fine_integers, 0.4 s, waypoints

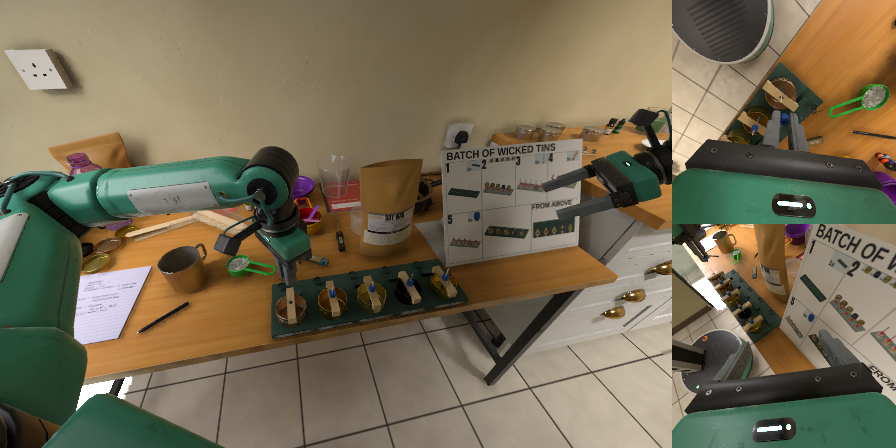R 697 -264 233, 3 77 -64, 100 -4 0, 100. L 422 217 134, 0 0 -100, 51 86 0, 12. Base. Head 18 38. Camera 136 26 517, 75 24 -62, 31 -95 0
69653,-26392,23346,-17405,-16650,-8131,10000,42197,21738,13375,8304,30292,47,1231,0,0,0,3129,6623

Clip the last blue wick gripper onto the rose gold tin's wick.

69692,-26399,23305,-17405,-16642,-8132,10000,41170,21388,12103,8321,30336,-4,13,2,-1,2,3108,6626
